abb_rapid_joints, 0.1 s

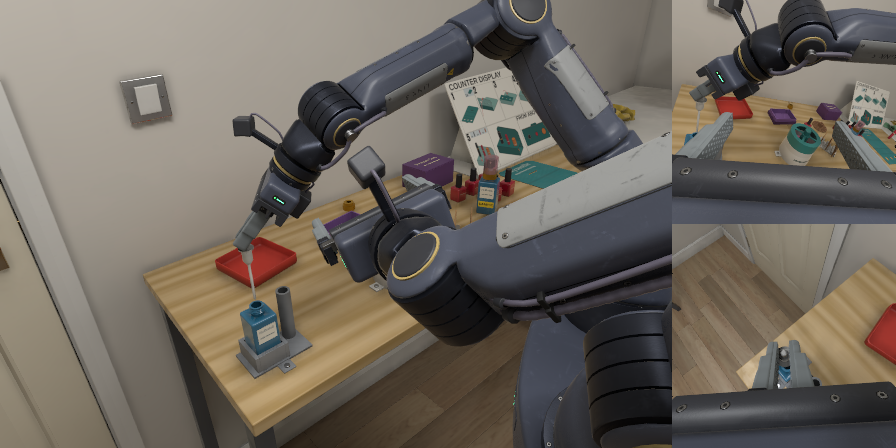R joints -23 43 22 82 122 -41 42, 573 112 234, 56 30 -77, 47 -89 0, 11. L joints 9 -15 -4 139 84 51 68, 368 123 323, 63 -76 -16, -70 -65 30, 110. Torso joints 502. Base. Camera 162 572 564, 43 -77 -47, -89 -45 -7
T_ROB_R: MoveAbsJ [-23.2,43.4,22.0,82.1,122.4,-40.6,42.1], vmax, fine, tool0;
T_ROB_R: g_MoveTo 10.8;
T_ROB_L: MoveAbsJ [9.5,-14.9,-3.5,139.3,83.9,51.2,67.9], vmax, fine, tool0;
T_ROB_L: g_MoveTo 110.0;
Set_torso [501.7];
Set_base [0.0,0.0,0.0];

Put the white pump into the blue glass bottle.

T_ROB_R: MoveAbsJ [-23.3,44.0,21.2,82.9,121.4,-39.3,43.3], vmax, fine, tool0;
T_ROB_R: g_MoveTo 0.0;
Set_base [0.1,0.1,0.0];
